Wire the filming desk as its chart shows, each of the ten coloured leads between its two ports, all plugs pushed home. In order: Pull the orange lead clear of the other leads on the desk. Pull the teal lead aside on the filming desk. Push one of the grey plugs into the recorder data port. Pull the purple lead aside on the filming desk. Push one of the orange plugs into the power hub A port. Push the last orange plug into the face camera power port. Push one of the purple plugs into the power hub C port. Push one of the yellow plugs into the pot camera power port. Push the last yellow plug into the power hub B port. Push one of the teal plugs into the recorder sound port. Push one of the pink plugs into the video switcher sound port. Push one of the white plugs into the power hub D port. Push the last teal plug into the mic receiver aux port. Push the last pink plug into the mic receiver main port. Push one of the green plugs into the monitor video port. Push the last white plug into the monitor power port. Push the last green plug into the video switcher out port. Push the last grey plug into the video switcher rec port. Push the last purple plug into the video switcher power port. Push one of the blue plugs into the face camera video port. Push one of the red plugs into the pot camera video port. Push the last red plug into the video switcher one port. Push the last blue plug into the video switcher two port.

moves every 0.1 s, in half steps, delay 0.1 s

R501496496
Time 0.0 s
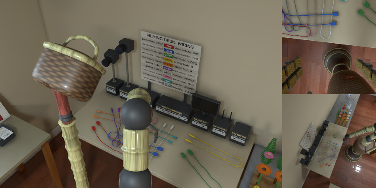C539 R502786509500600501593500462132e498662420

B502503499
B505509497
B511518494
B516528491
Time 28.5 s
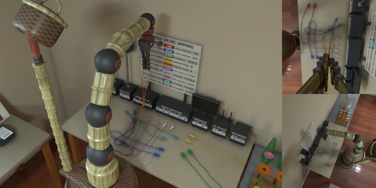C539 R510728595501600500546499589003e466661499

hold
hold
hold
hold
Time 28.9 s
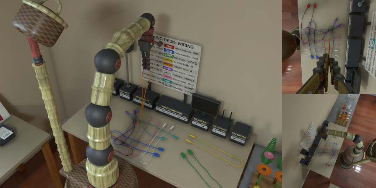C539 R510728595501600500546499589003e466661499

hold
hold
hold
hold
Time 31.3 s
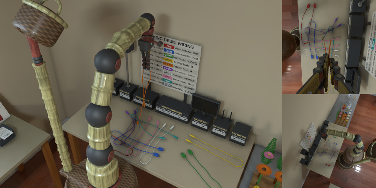C539 R510728595501600500546499589003e466661499

hold
hold
hold
hold
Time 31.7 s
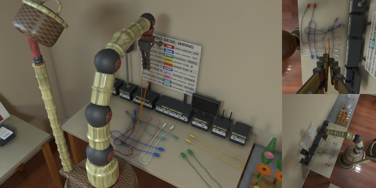C539 R510728595501600500546499589003e466661499

hold
hold
hold
hold
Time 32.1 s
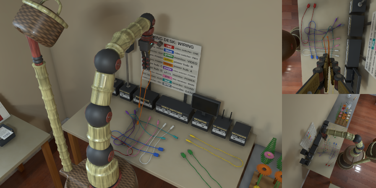C539 R510728595501600500546499589003e466661499

hold
hold
hold
hold
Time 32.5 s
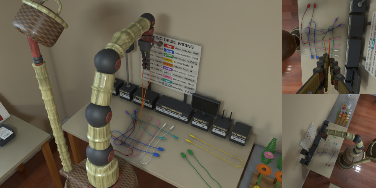C539 R510728595501600500546499589003e466661499

hold
hold
hold
hold
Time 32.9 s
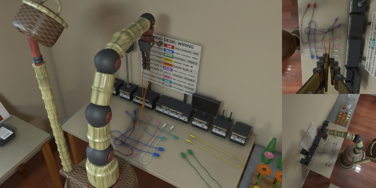C539 R510728595501600500546499589002e466661499

hold
hold
hold
hold
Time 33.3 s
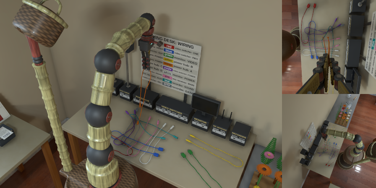C539 R510728595501600500546499589002e466661499

hold
hold
R480490504
R453484514
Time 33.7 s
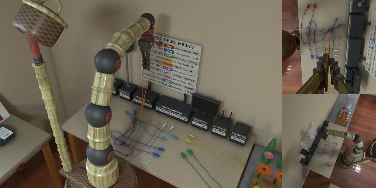C539 R509728595501600500546500589002e466661499

R427478524
R408474531
R401470533501500503500
R400470534
